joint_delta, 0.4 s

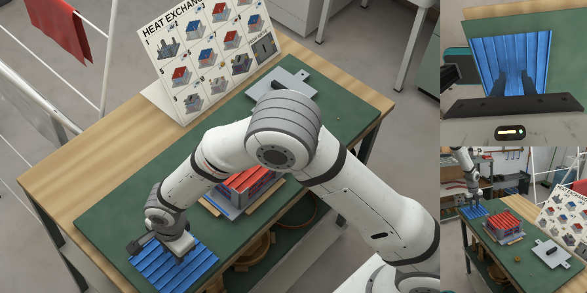R joints -32 41 111 0 28 -62, 484 268 896, 1 0 -100, 100 8 1, 31. Torso joints 576. Base. Camera -12 539 2047, 46 -38 -80, -65 -76 -1

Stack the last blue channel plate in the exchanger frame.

R498524495500481502500 B500500500
